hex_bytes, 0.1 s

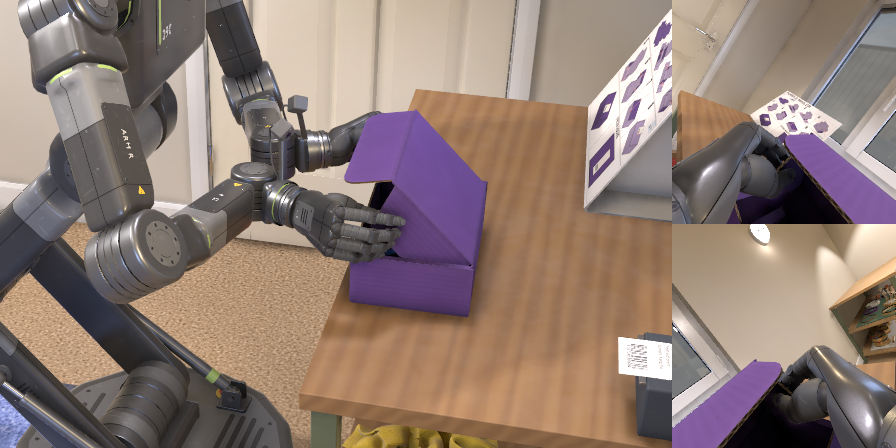R 95 769 1320, 99 16 -1, 3 -25 -97, 0, tips 17 39 123, 22 53 127, 4 51 125, -12 47 120, -28 49 109. L 141 772 1559, 92 18 -35, -39 25 -89, 0, tips 17 -39 124, 23 -54 125, 5 -49 125, -12 -51 120, -28 -49 109. Base. Camera 1662, 1 50 86, 100 -2 0

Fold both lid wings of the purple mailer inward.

800800800800800800FFF80979483D812873840800800800800800800800800800800800800800800800FFF800800800800800800800800800800800800800800800800800800
